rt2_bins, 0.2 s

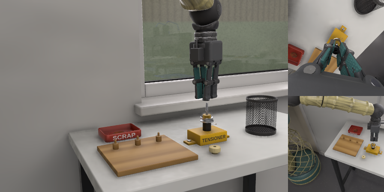R 823 -697 1077, 1 -1 -100, -48 -88 0, 17. Base. Camera -9 -852 1222, 91 38 -18, 38 -92 -4

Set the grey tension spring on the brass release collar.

0 127 126 126 128 128 128 222 128 128 128
